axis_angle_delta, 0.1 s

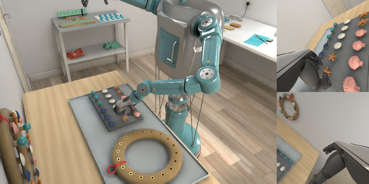R 490 -170 535, 0 -1 -100, 100 0 0, 96, tips 15 -12 123, 21 106 124, 4 106 125. L 512 215 55, 1 -1 -100, -86 51 -2, 15, tips 17 -26 107, 17 -68 108, 6 -44 74. Base. Camera 838 1033 820, -37 -73 -57, -89 45 0

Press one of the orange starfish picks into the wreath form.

right position: 0.0 0.0 0.0
left position: 0.0 0.0 -1.3; rotation: 0.03 -0.34 0.94 0.3; gripper: 1.5; thumb: 0.0 0.0 0.0; index: 0.0 0.0 0.0; middle: 0.0 0.0 -0.1
